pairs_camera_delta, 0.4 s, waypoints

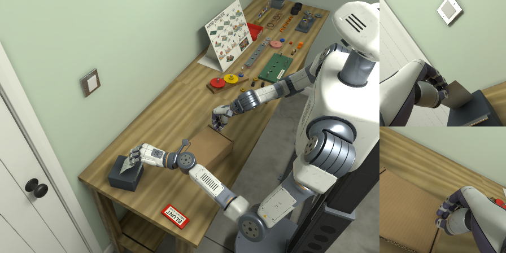R 128 5 1380, -10 78 62, -74 -47 47, 4, tips 15 37 125, 21 56 125, 4 56 126, -12 57 122, -28 59 109. L -215 122 1217, -73 32 60, 64 63 44, 0, tips 15 -43 123, 20 -55 124, 4 -54 125, -12 -52 121, -28 -54 109. Base. Camera 1136, 2 -68 -73

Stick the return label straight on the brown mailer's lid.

R: position x=+0 y=+0 z=+0 grip=-1 thumb thumb_x=+0 thumb_y=+0 thumb_z=+0 index index_x=+0 index_y=-1 index_z=+0 ring ring_x=-1 ring_y=-1 ring_z=+0 little little_x=+0 little_y=+0 little_z=+0 | L: position x=+25 y=-29 z=-9 rotation rx=-0.8 ry=+12.4 rz=+13.7 thumb thumb_x=+1 thumb_y=-7 thumb_z=-3 index index_x=+0 index_y=+4 index_z=-2 middle middle_x=+0 middle_y=+3 middle_z=-2 ring ring_x=+0 ring_y=+0 ring_z=+0 little little_x=+0 little_y=+1 little_z=+0 | base forward=+0 left=+0 turn_left=+0.0
